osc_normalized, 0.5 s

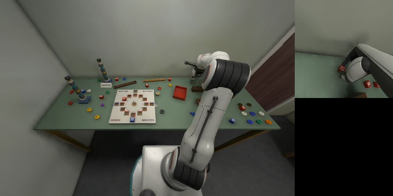R 749 -272 811, 0 1 -100, 86 -51 -1, 8, tips 21 45 176, 22 87 178, 9 62 97, -14 57 86, -30 57 77. Base. Head 0 50. Camera 19 155 1410, 64 0 -77, 0 -100 0

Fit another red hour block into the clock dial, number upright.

[-0.107, 0.317, 0.353, 0.001, 0.000, 0.282, 1.00, 0.000, 0.000, 0.000, 0.000, 0.000, 0.000, 0.001, 0.006, -0.028, -0.005, 0.003, -0.022, -0.002, 0.006, -0.018, 0.000, 0.000, 0.000, 0.000, 0.000]
